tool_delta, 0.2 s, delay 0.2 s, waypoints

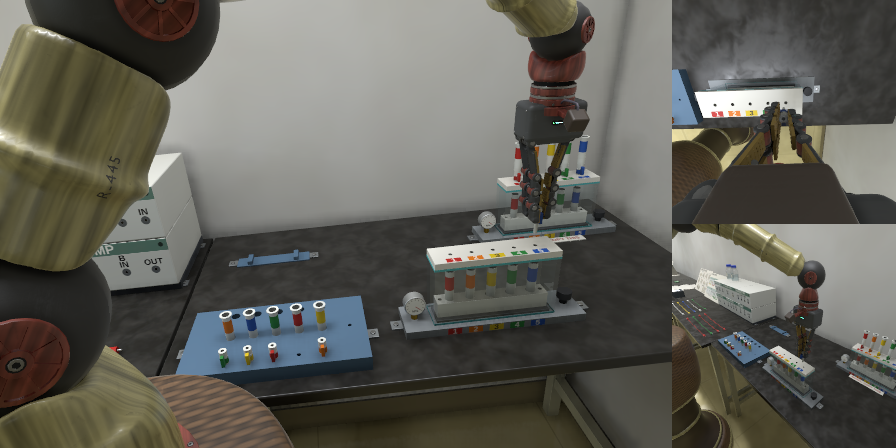R 316 332 706, -1 100 0, 100 1 7, 11. Base. Camera 1352, -4 43 90, 100 9 0

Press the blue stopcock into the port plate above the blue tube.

R501504514499501502489 B500500500
